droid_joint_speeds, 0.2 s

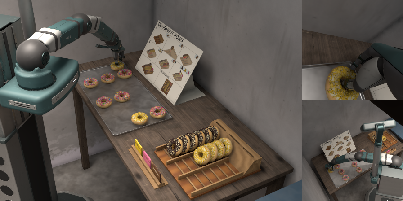R joints -88 87 43 13 0, 75 750 809, 0 0 -100, 4 100 0, 13, tips 15 27 124, 15 67 126, 7 44 72. Torso joints 753. Base. Camera 836 -1047 1903, -25 78 -57, 95 31 1

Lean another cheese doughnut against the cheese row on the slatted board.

[0.02, -0.42, 0.51, -0.09, -0.01, 1.00, 0.005, 0.011, -0.005, 0.005, -0.012, -0.005, 0.000, 0.001, -0.011, 0.000, 0.000, 0.000, 0.00]
